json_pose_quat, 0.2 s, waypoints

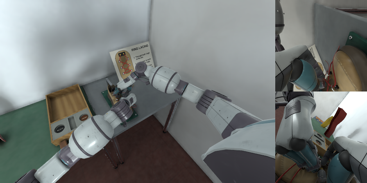R 680 -139 922, 6 31 -95, -9 95 31, 5, tips 24 40 133, 26 76 135, 9 54 93. L 649 -149 929, 81 24 -54, -26 97 5, 0, tips 21 -46 154, 25 -65 155, 9 -55 79. Base. Head -23 45. Camera 122 -32 1536, 64 -28 -71, -40 -92 0
{"right": {"position": [0.680, -0.139, 0.922], "rotation": [0.037, -0.037, 0.986, 0.157], "gripper": 0.005, "thumb": [0.024, 0.040, 0.133], "index": [0.026, 0.076, 0.135], "middle": [0.009, 0.054, 0.093]}, "left": {"position": [0.649, -0.149, 0.929], "rotation": [0.474, -0.101, 0.871, 0.085], "gripper": 0.000, "thumb": [0.021, -0.046, 0.154], "index": [0.025, -0.065, 0.155], "middle": [0.009, -0.055, 0.079]}, "base": [0.000, 0.000, 0.000], "head": [-0.407, 0.792]}

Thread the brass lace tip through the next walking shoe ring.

{"right": {"position": [0.680, -0.139, 0.921], "gripper": 0.003, "thumb": [0.024, 0.042, 0.133], "index": [0.026, 0.074, 0.135]}, "left": {"thumb": [0.022, -0.057, 0.150], "index": [0.027, -0.054, 0.152]}, "head": [-0.405, 0.793]}
